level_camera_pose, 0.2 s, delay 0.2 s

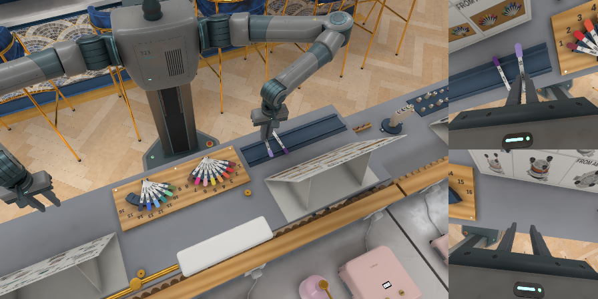R -582 954 379, 0 100 0, -92 0 -40, 38. L 172 993 689, 1 100 0, -97 1 -23, 10. Base. Camera 1067, 1 85 53, 100 -1 0
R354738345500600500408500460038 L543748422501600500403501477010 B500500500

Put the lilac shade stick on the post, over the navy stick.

R354739345500600500408500460038 L516748410500600500400500491000
